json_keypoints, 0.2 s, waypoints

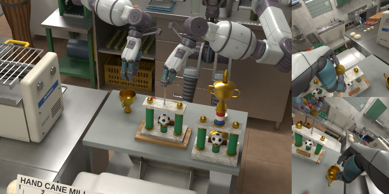R 577 -270 206, 1 -1 -100, 98 -19 1, 28, tips 21 34 153, 34 82 155, 8 83 155. L 708 -73 284, -4 -20 -98, -99 12 1, 23, tips 24 -28 133, 25 -88 135, 9 -55 80. Base. Camera 2157 236 1273, -78 -22 -58, -27 96 0
{"right": {"points": [576.5, -268.5, 325.7, 553.6, -265.6, 205.5, 600.9, -274.6, 205.9], "thumb": [20.9, 33.9, 153.2], "index": [33.6, 82.3, 154.9], "middle": [8.5, 82.6, 154.7]}, "left": {"points": [712.6, -48.7, 401.3, 686.7, -70.6, 284.2, 729.2, -75.9, 283.6], "thumb": [24.0, -28.2, 133.3], "index": [25.0, -87.6, 134.9], "middle": [8.6, -55.4, 79.6]}, "base": [0.0, 0.0, 0.000]}

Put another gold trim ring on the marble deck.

{"right": {"points": [576.1, -267.9, 325.8, 553.2, -264.9, 205.6, 600.4, -273.9, 206.0], "thumb": [20.5, 33.9, 153.2]}, "left": {"points": [722.6, -55.4, 392.2, 705.1, -78.5, 274.9, 733.2, -81.9, 274.8], "thumb": [24.3, -33.2, 132.2], "index": [25.4, -82.0, 133.7], "middle": [8.6, -55.4, 79.3]}, "base": [-0.1, 0.0, 0.000]}
